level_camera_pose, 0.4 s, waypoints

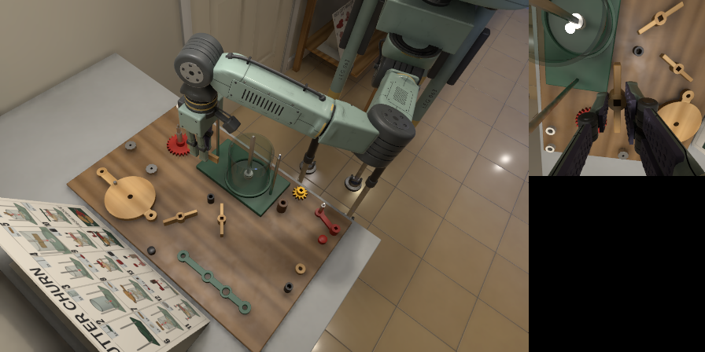R -71 649 488, -1 100 -1, -48 -1 -88, 18. Base. Camera 807, 9 84 54, 99 -11 0
R482662372499600499452499412018 B500500500

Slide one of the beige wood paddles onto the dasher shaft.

R505643375499600500439500421011
